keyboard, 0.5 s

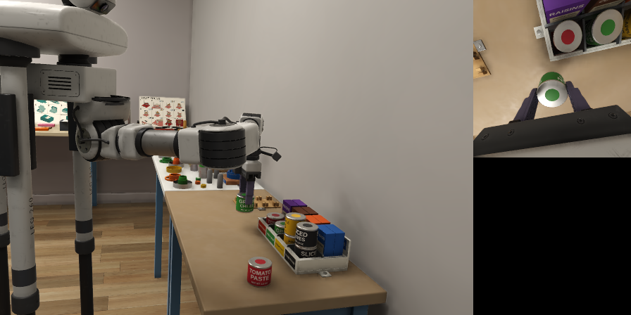R 49 351 1147, -1 100 1, 28 1 -96, 53. Base. Camera 452, 1 20 98, 100 -6 0

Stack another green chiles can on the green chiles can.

> d66 r20 s74 x3
